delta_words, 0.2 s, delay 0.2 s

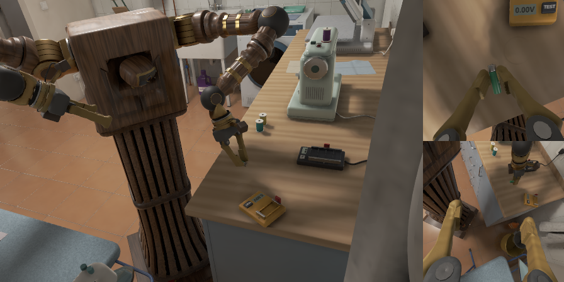R -328 338 712, 63 66 41, 59 -7 -80, 100. L 23 579 794, 31 92 -23, -60 0 -80, 12. Camera 641, -6 53 84, 99 12 0

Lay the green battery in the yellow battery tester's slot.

R right 0 tipaway 0 L right 11 up 10 near 35 cw 20 close 11
